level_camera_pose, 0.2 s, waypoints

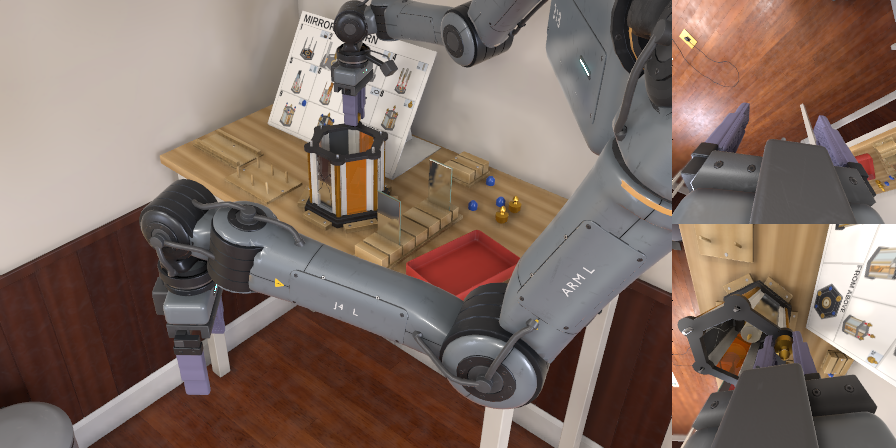R 20 739 1423, 0 100 0, 44 0 90, 26. L -182 671 659, 0 100 0, 5 0 100, 94. Base. Camera 917, -2 58 81, 100 3 0
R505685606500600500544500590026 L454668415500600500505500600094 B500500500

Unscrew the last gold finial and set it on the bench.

R505685606500600500507500600000
